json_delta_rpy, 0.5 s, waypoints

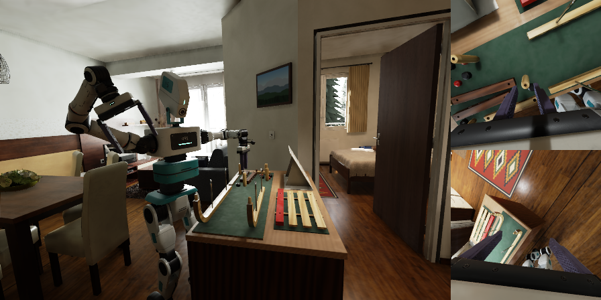R 408 -435 445, 27 32 -91, -60 -68 -41, 128. L 279 433 152, -1 0 -100, 15 -99 -1, 44. Base. Camera 1139 -813 504, -63 76 -14, 77 63 -5

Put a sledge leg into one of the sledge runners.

{"right": {"position": {"x": 0.1, "y": 0.3, "z": 0.1}}, "left": {"position": {"x": -0.2, "y": 0.9, "z": -77.7}, "rotation": {"roll": -0.2, "pitch": -0.4, "yaw": 0.4}}}
